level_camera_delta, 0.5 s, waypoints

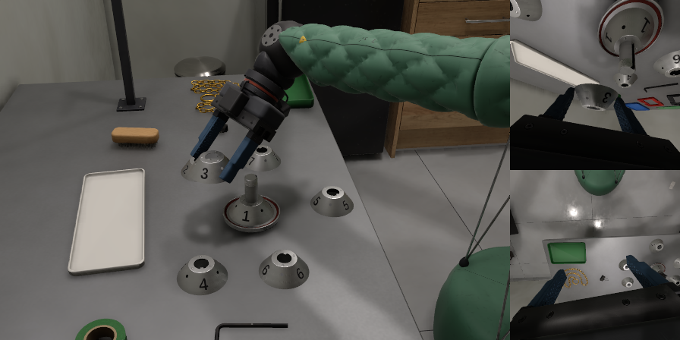R 154 241 1078, 0 100 0, 27 0 -96, 110. L -69 440 707, -56 71 -42, 60 0 -80, 73. Camera 556, -1 54 84, 100 1 0

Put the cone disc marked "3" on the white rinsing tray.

R500501500500500500500 L370531477500514501496
